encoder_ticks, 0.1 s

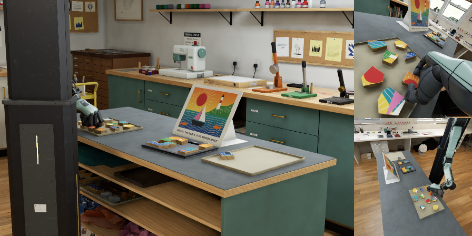R joints -13 18 71 -36 -103 127, 578 -29 18, 18 -8 -98, -41 -91 0, 18, tips 22 30 129, 23 82 130, 8 52 82, -13 48 73. Torso joints 790. Base. Camera -2019 -658 599, 98 7 -20, 7 -100 0
1904,2254,2859,1635,874,3491,18,22,30,129,23,82,130,8,52,82,-13,48,73,790,0,0,2048

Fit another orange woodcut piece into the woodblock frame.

1904,2254,2862,1634,871,3489,4,23,36,126,24,74,128,8,52,79,-13,49,71,790,0,0,2048
